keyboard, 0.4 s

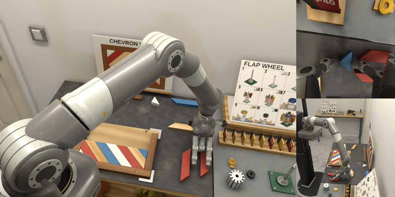R 262 927 682, 0 100 -6, -8 -6 -99, 27, tips 0 -28 158, 30 122 159, 0 23 160, -30 122 159. Base. Camera 1794, 2 69 73, 100 -3 0

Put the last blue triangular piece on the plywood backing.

> a2 r21 q1 x15 thumb 0 2 0 index 0 -4 3 middle 0 -1 0 ring 0 -7 5
